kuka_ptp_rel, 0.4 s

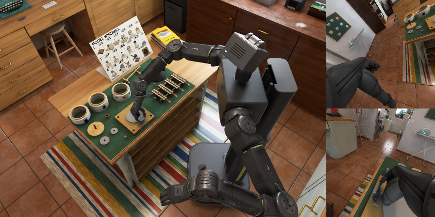R joints 78 33 -101 80 113 -40 -8, 525 -37 82, -35 21 -91, 66 75 -8, 17, tips 11 18 105, 13 58 106, 5 36 56, -8 35 50, -18 34 45. L joints -64 63 92 128 88 -80 11, 318 469 304, 0 0 -100, -100 0 0, 81, tips 13 10 103, 18 -89 104, 3 -90 105, -11 -90 102, -24 -88 86. Torso joints 688. Base. Camera 320 749 1226, 6 -60 -80, -100 -5 -3

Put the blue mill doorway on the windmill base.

R: PTP_REL {A1 -0.78, A2 -0.16, A3 0.58, A4 -0.43, A5 0.10, A6 0.57, A7 -0.83}
R: GRIP(1.9)
